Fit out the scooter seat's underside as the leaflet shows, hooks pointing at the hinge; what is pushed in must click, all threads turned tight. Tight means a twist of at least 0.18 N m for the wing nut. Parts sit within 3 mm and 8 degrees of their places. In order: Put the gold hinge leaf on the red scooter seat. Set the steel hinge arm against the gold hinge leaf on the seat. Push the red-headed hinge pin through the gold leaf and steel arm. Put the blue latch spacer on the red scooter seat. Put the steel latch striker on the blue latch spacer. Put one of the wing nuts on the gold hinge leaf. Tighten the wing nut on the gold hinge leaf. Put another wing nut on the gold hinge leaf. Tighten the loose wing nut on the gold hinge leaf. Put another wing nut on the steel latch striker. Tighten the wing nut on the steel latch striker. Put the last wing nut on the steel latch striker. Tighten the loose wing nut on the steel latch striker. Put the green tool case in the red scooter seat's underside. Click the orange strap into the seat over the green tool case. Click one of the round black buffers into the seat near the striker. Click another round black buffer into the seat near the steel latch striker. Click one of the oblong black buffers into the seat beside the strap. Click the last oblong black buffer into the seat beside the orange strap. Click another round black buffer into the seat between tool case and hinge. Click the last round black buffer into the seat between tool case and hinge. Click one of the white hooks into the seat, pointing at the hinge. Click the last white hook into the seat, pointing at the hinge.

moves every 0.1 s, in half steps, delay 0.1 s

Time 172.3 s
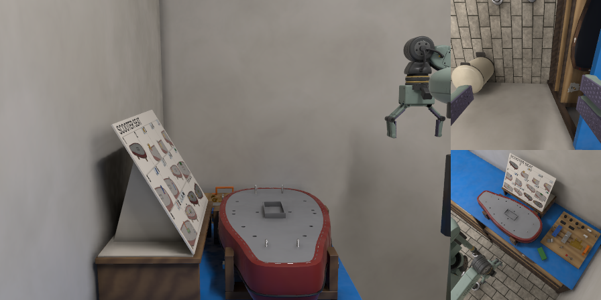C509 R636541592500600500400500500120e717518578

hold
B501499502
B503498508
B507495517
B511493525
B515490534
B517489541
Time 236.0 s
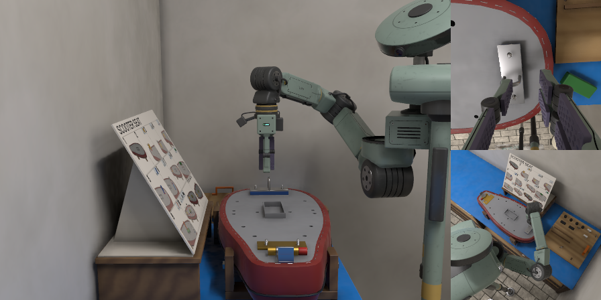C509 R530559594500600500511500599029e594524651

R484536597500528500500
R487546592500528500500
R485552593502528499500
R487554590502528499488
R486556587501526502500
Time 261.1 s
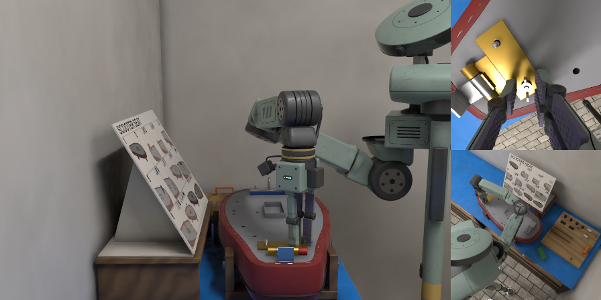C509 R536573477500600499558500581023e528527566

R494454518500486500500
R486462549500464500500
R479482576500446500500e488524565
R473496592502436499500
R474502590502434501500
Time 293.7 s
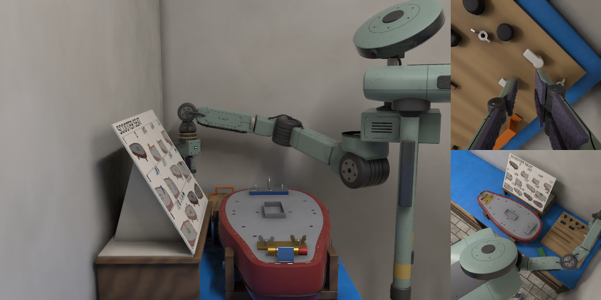C509 R466589684501600499435501576023e555546677

R476520564502488501500
R484510535502494501500
hold
hold
hold
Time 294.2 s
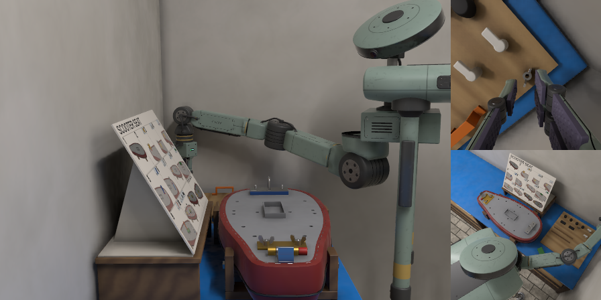C509 R462593696500600500430501571023e548548672

hold
hold
R498500499
hold
hold
hold
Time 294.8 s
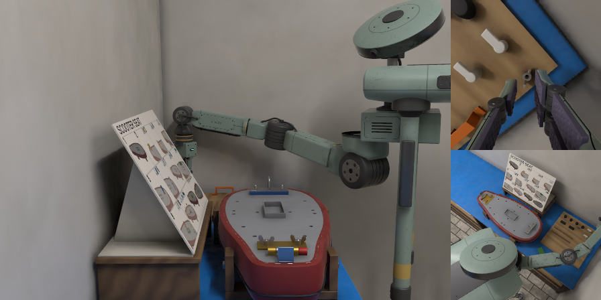C509 R462593695500600500430500571023e548548672

R498512501500494500500
R496526501500488500500
R496538501500490500500
R498536501
R500526500
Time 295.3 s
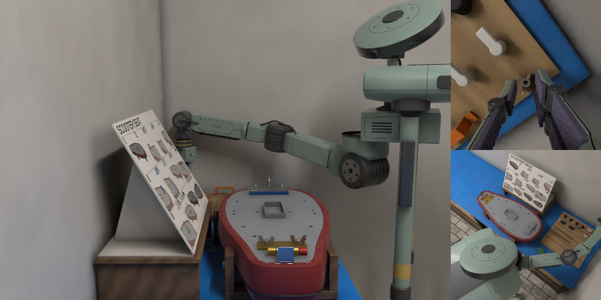C509 R461598696500600500426500567023e547550672

R500520500
R500512500
hold
hold
R500498500500500500477
hold
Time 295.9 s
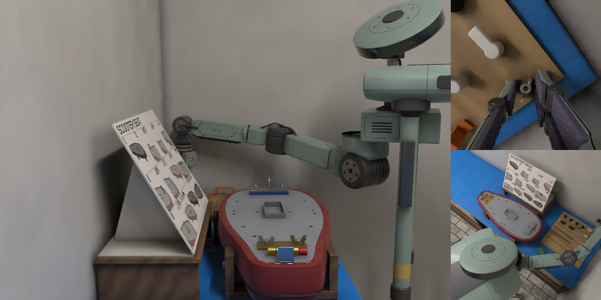C509 R461602696500600500426500567023e548553673

R500500500
hold
hold
hold
hold
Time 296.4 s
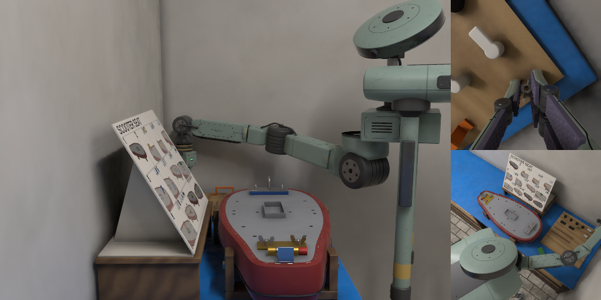C509 R461601696500600500426500567011e548552673

hold
hold
hold
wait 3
R502500501
hold
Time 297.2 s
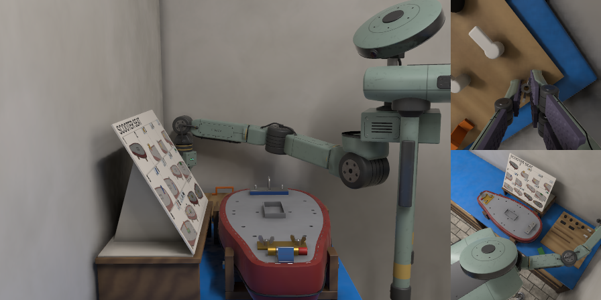C509 R461601696500600500426500567011e548552673

hold
hold
R503480489500494500500
R512460476500488500500
R526448452500478500500
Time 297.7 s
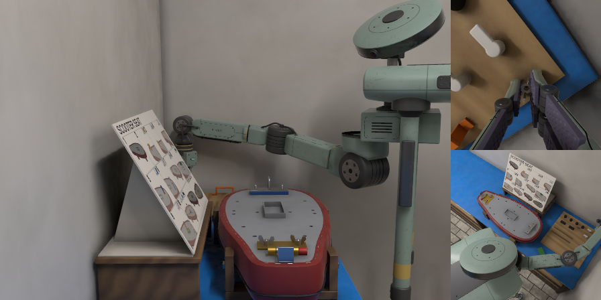C509 R462600695500600500425500566011e549552674

R539452430500470500500
R546460417500464500500
R548466415498462499500
R548468415498460499500
R546470415498462499500
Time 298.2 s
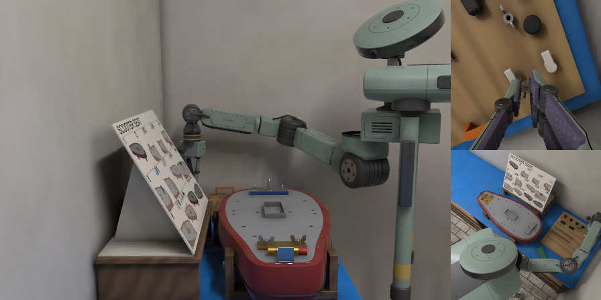C509 R471589678499600501410499544011e560546680

R546470415498462499500e529474507
R546470415498462499500e525464502
R546470417499462498500e523468500
R548470415499460498500e516478500
R546472417498462499500
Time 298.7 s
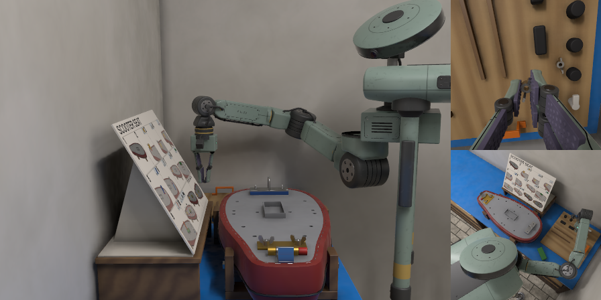C509 R483581657499600501401499512011e568539682

R548472415498462499500
R546474415498462499500
R545474413499462498500
R544476416499462498500
R545478413499460498500
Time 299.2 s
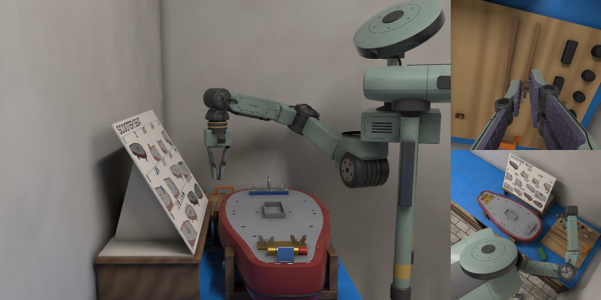C509 R495575636499600500402499479011e570536681

R546480415498460499500
R546480415498462499500
R546480415499462498500
R547482413500462500500
R546482415500462500500
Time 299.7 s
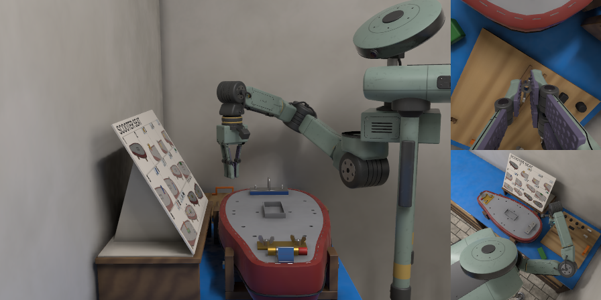C509 R507569614500600500415500447011e566533678

R544482418498462499500
R544484418498462499500
R543488420499464498500
R538500434500470500500
R525510454499480498500
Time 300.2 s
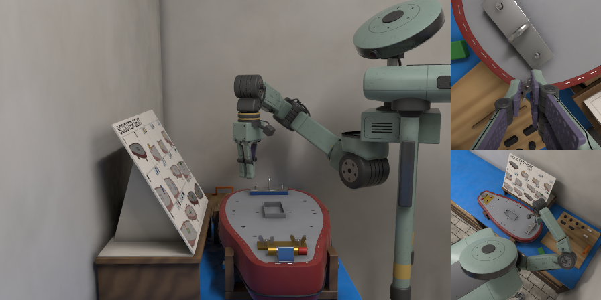C509 R519565593500600500438500422011e556529671

R513512478498490499500
hold
hold
hold
hold
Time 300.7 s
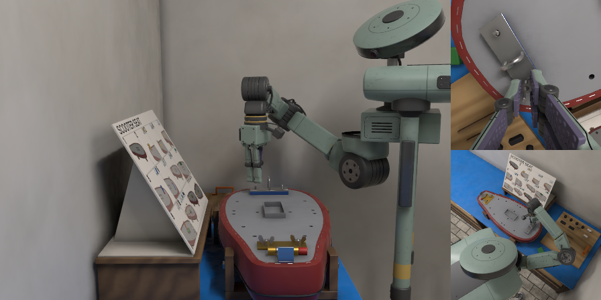C509 R522567587500600500446500416011e553530668

R498502501
R498504499
R498506499
R500508500
R500510500
R500512500
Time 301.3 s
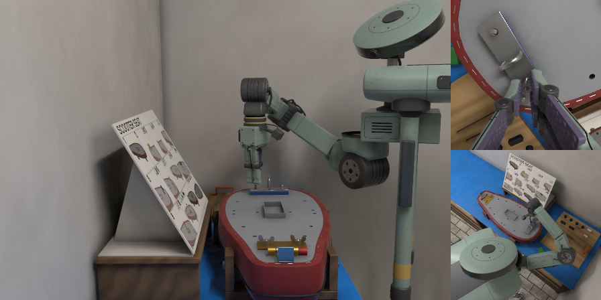C509 R522568586500600500445500416011e552530668

R500512500
R500510500
R500506500
hold
hold
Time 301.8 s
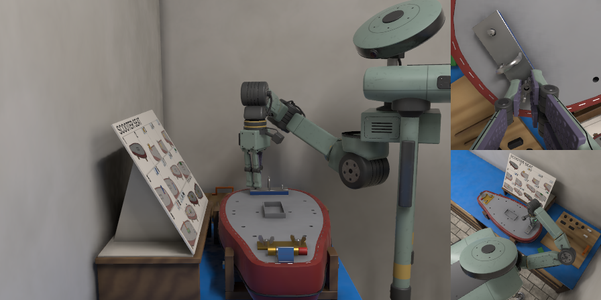C509 R522570586500600500445500416011e552531669

R501502502501538502500e521472501
R500504500500578500500
R500504500500598500500e520472499
R500504500500600500500e500502500
R501504502500600500500e498504501
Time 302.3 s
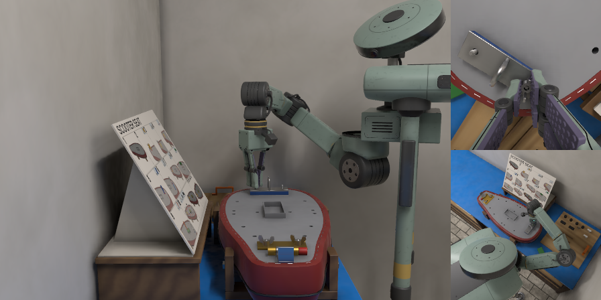C509 R522570586500600500412500453011e556525669

R500504500500602500500e500500500
R500504500500600500500e496506501
R500504500500594500518e502498499
R501504502500562500500
R501504502500526500500
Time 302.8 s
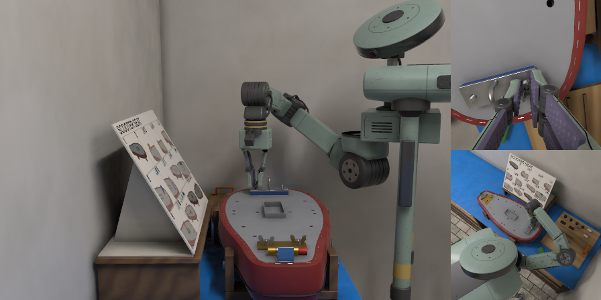C509 R522570586500600500406500535012e555526669

hold
hold
hold
R498498499
R494490500
R487484497
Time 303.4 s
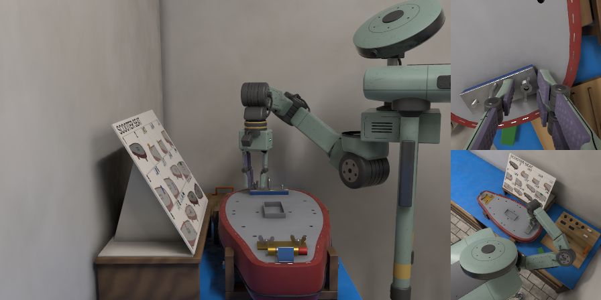C509 R522571586500600500408500539029e556525669

R479486491e474510486
R473494484e458526482
R466500497e466526488
R464500512
R477490516
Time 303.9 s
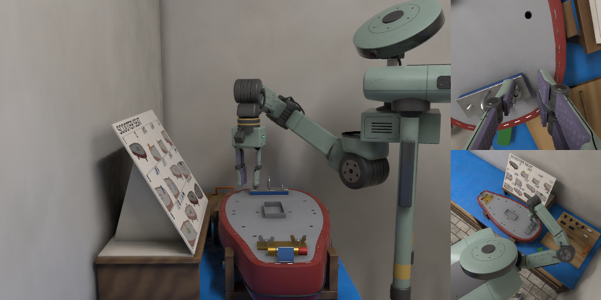C509 R517568584500600500408500539030e550528666

R501482512
R525480516
R538488525
R536502526
R528510519
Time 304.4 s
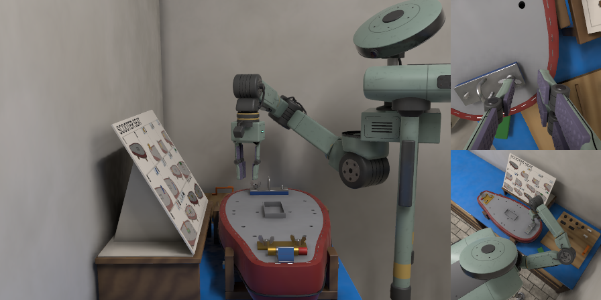C509 R518565589500600500408500539029e554528669

R517516508
R507518496
R497514480
R489506468
R480500464
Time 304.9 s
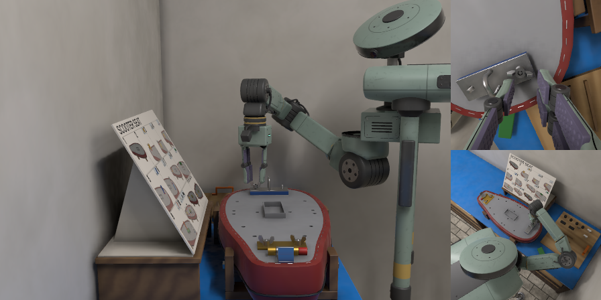C509 R522568590500600500408500539029e556530671

R471500468
R462500489
R463498510
R477488516
R500480515
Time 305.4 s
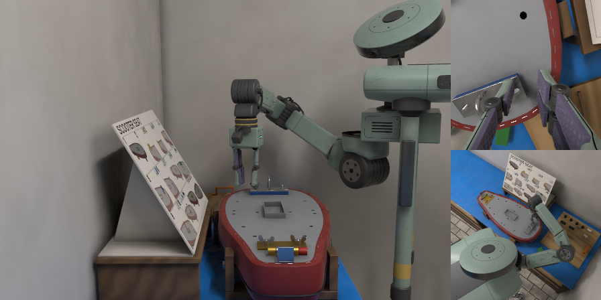C509 R515568585500600500408500539029e550528666

R525480516
R540490525
R536502526
R528510519
R517516508
